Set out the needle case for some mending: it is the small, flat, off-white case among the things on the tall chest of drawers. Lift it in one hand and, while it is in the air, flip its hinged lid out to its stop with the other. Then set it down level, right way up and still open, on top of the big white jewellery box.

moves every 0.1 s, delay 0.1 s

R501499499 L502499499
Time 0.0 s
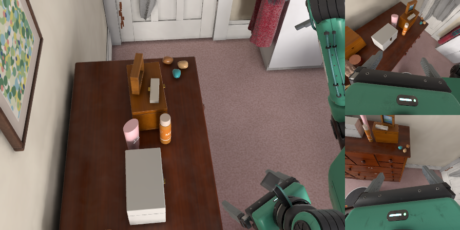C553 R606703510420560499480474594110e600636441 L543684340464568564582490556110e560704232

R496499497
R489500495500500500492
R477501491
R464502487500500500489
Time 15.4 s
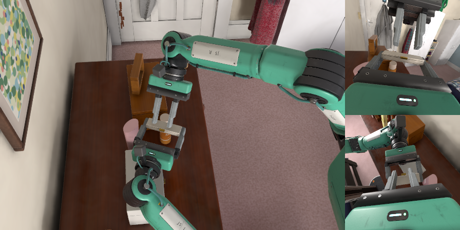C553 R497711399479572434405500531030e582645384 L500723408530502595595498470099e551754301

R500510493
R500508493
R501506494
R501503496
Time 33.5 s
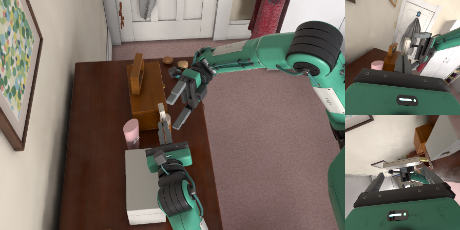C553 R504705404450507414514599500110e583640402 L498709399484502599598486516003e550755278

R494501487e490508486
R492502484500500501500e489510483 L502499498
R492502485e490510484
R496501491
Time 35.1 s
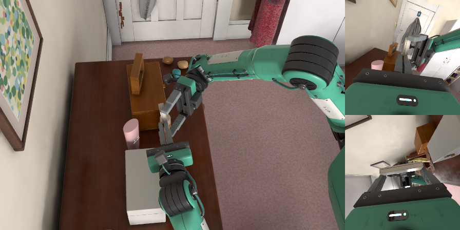C553 R500706398450507414513599500099e580643395 L498709399483502599598487517003e550755277

hold
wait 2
R505499500 L498499498
R508499502 L495499496
R508499501
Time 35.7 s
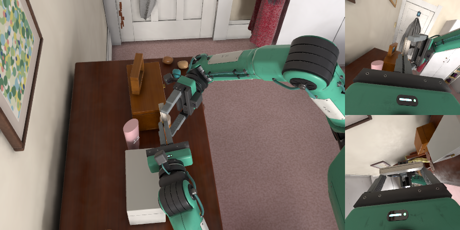C553 R501706398449507414513599500099e580643395 L498709399485502599598487515003e550755278

hold
R507499501 L493500495
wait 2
R509499503 L491500494
R510499504 L490500493
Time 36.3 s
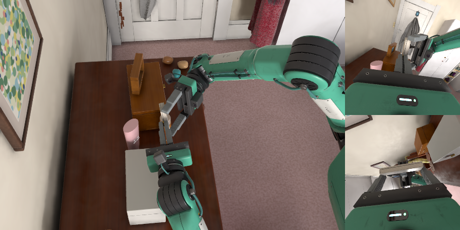C553 R501706398449507414513599500099e580643394 L498709399486502599598487514003e550755278

R510499504 L489501492
hold
hold
R511499504 L487501491
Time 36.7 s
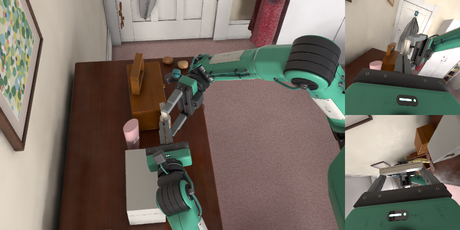C553 R501706398449507414513599500099e580643395 L498709400487502599598487513003e550755279

L486501490
R511499505
R511499505
hold
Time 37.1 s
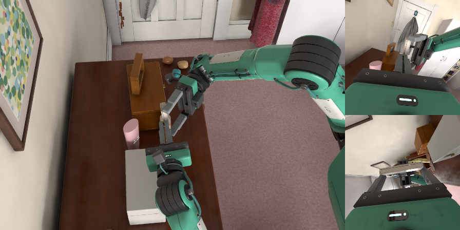C553 R501706398449507414512599500099e581643394 L499709400488502599598487512003e550755279

hold
R512499505 L484501490
R513499506 L484501489
hold
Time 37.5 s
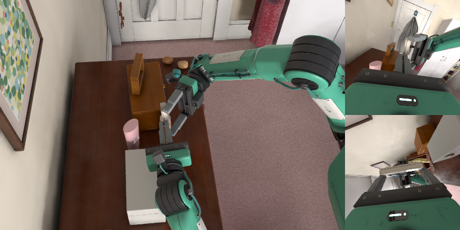C553 R501706398449507414512599500099e581643394 L499709400489502599598487511003e550755279

L483501489
hold
hold
R513498506 L483501488
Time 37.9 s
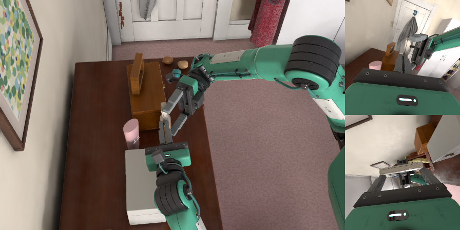C553 R502706398449507414513599501099e581643394 L498709400489502599599487511003e550755280

R514498507 L482501488
hold
L482502488
hold
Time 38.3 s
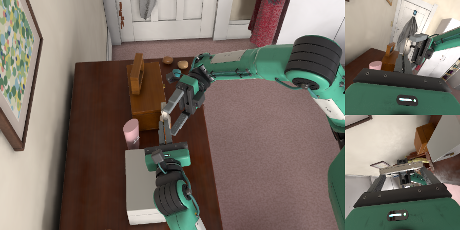C553 R502706399449507414513599501100e581642394 L498709400489502599599487511003e550755280

hold
R505500502 L492501493
R492500494500500500460 L512497505
R492500493500500500460 L511498504
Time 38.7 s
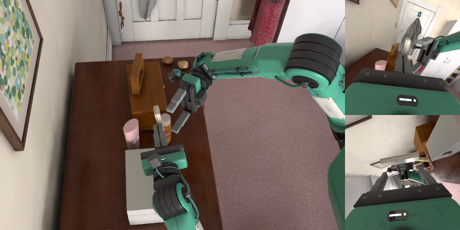C553 R502706399450507414513599501084e581643395 L496709398483502599598487517003e550754278

R498499496500500500460
R501499498500500500460
R502499499500500500460 L502499499500500500500
R502499499500500500477
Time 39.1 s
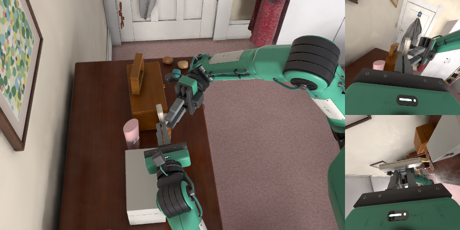C553 R501706398450507414513599501001e580643395 L496709399483502598598486517003e550754277

R501499499500500500540
R503499499500500500540
R505498500500500500540
R505498500500500500540
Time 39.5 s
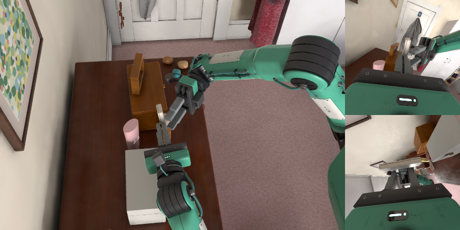C553 R502706398450507414513599501040e581643395 L496709398483502598597486517003e550754277

R504498499500500500540
R502499499500500500540
R502499499500500500530
hold
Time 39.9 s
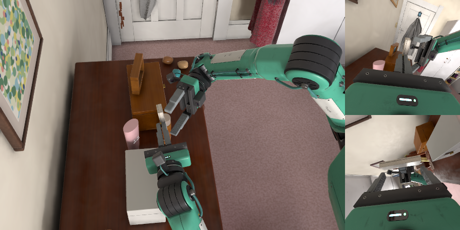C553 R503706399450507414513599500110e581643395 L496709398483502598597486517003e550754277

hold
R498499496500498501500
R494500492500496501500
R490501486500494500500e486512495
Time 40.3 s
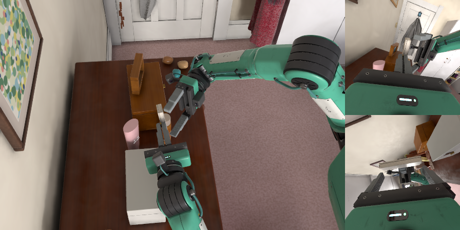C553 R501706397452507412513599501110e580643395 L497709398483502598598486518003e550754277

R487500482499492500500e482517489
R487500480499493500500e483517487
R490500482500496500500e488513488
R494499485e492510489
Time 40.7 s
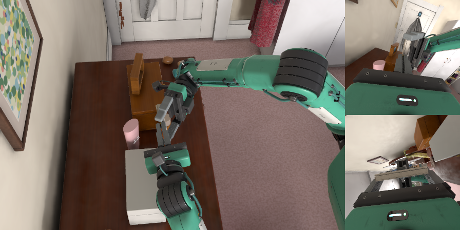C553 R495707389461506408513599501110e574649389 L496709398483502598597486517003e550754277

R497500488e494508490
R499499492e495506494
R500499496e496504498
hold
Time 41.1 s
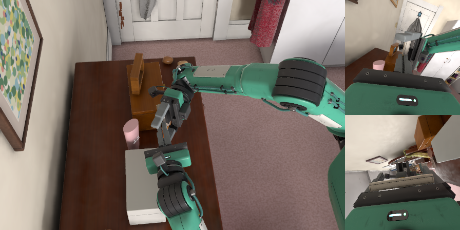C553 R494707386461506408513599501110e574650386 L497709398483502598598486517003e550754277

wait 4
R502499500
hold
hold
R500499496499499500500
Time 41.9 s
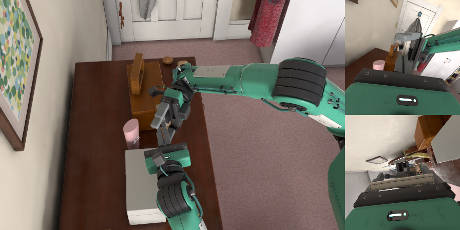C553 R494707386461506408513599501110e574650386 L496709398483502598597486517003e550754277

R500500492499498500460e495507497
R500500493500499500460e495507496
R501500496500500500460
R501499498500500500490
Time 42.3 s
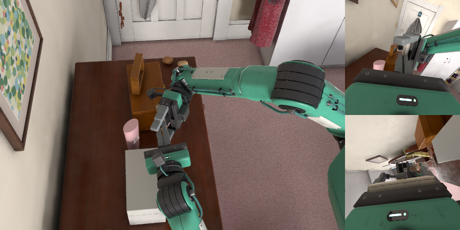C553 R494707385462506408513599501099e573651385 L496709398483502598597486518003e550754277

R502499498500500500490
R502499498500500500490
hold
R501500498
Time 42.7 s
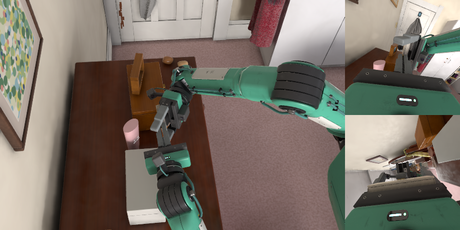C553 R494707385462505408513599501099e573651385 L496709398482502598597486518003e550754277

hold
hold
hold
L503498501500500500513
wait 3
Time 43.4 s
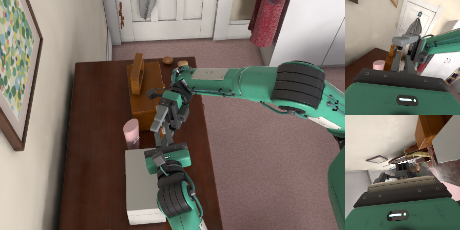C553 R494707385462505408513599501099e573651385 L497709398482502598597486518016e550754277

L501498499498502502500
L500496498494505506500
L499493497491507509500
L499493497489508510500
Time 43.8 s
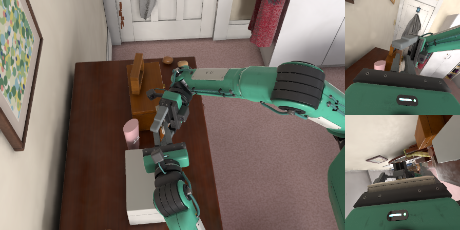C553 R494707384462505408513599501099e573651385 L496707398489511599599496511016e548750278

L500494498492506508500
L501497499496503504500
L501499499
hold
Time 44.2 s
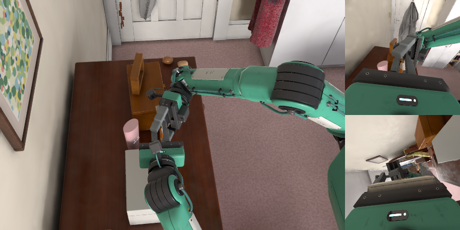C553 R494707384462505408513599501099e573651385 L495707397493516598600502507016e547745279

hold
L500499500500500499500
L498500502500500498500
L497500507
L497500513500499500500
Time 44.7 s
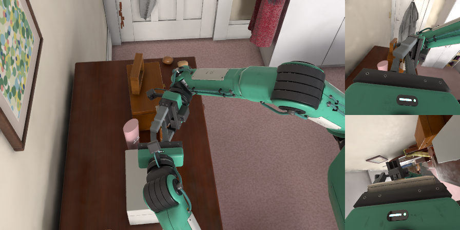C553 R494707385462505408513599500099e573651385 L494707398494516598600500506017e547744281

L495500517500499502500
L494500519500499504500
L494501516
L495501512500498502507
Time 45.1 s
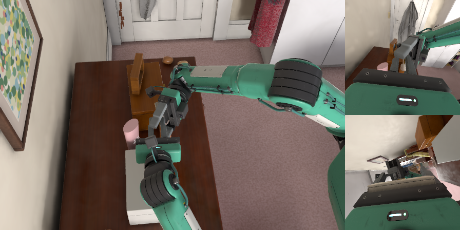C553 R493707388462504408513599499099e572652387 L493707402495516599600503505019e546743284

hold
hold
L497500510500496500500
hold
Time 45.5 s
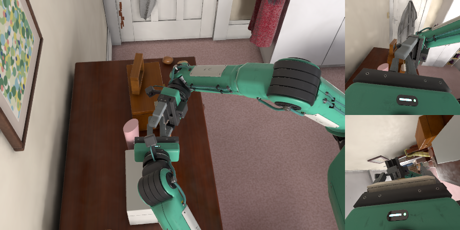C553 R493707388462504408514599499099e572652387 L493707402496516599600504504019e546743285

hold
L495501512499497504500
L494501513499497508500
L493501513498496512500
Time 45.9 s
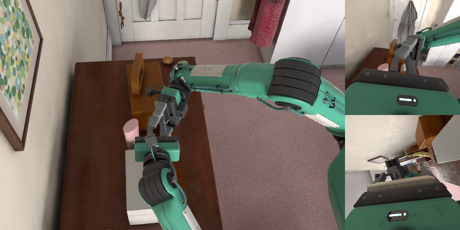C553 R493707388462504408513599499099e572652388 L493707402496517599600506503019e546743285

L494501512498496514500
L494501512498496511500
hold
hold
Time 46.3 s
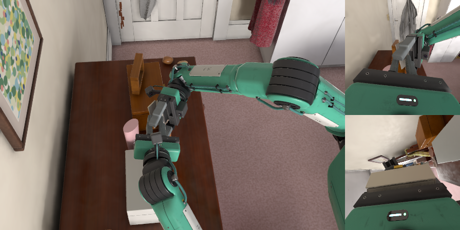C553 R493707388463504407514599499099e572652388 L492706402494518598598521503019e546742285

hold
hold
hold
L499501505
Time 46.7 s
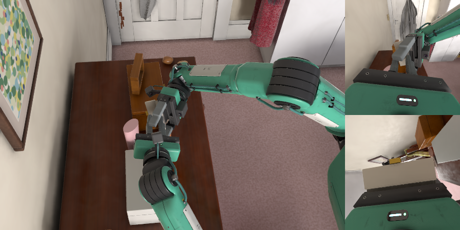C553 R493707388463504407514599499099e572652388 L492706402494518598598521503019e546742285

L502501498
L503500491
L503501486
L499506482
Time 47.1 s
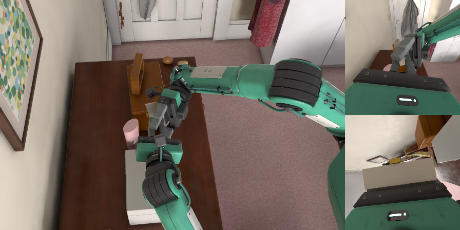C553 R494707385462505407514599500099e573652385 L493706399490518598598521506016e546743280

L495512481
L489515483
L487514488500500497509
L491509493502496478500
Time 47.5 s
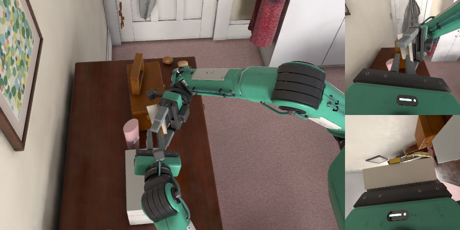C553 R494707384462506408513599501099e573651385 L489713391490518598598519507017e548747276

L498502497504493458512
L501499499504491448500
L502498499504491447503
L502499499504490447500e499496499
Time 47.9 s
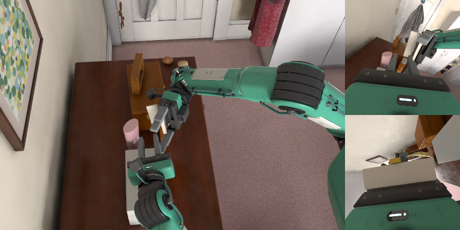C553 R494707384462505408513599501099e573651385 L488713391490518598590461516032e547746274

L502499500504490447503
R503499499500499502500 L502499500504491446500
R505498499499499504500 L501498500504492449500
R507497498498498507500e496505500 L501496503503499467500
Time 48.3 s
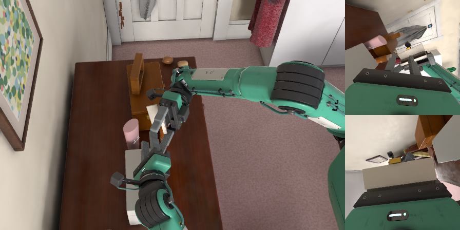C553 R494707384463505407511599500099e573651385 L488713391490518598533408520035e547743272

R508496498498498508500e495506499 L501494508502508487500
R508497498498498509500e494506500 L501492512502515496500
R508497499498497510500e494506501 L501490514503518497500
R509497499498497509500e494506501 L502491514503518498500
